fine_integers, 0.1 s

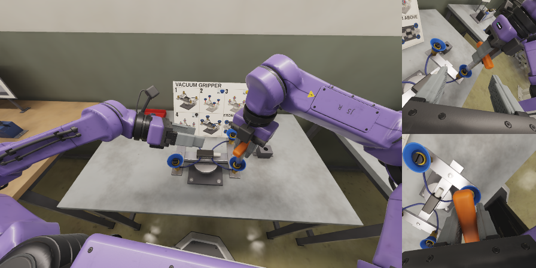R 385 -77 271, 0 1 -100, -58 -81 -1, 28. L 374 70 315, 27 -87 -40, -78 -45 44, 74. Base. Head 9 48. Camera 128 12 600, 67 11 -74, 16 -99 0
38473,-7686,27065,-29775,9593,29,2785,37408,6987,31519,19416,-7875,8727,7389,0,0,0,1574,8317

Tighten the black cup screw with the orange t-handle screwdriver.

38462,-7582,27104,-25456,18062,33,0,37455,7011,31514,19415,-7871,8724,7389,1,-4,4,1570,8317
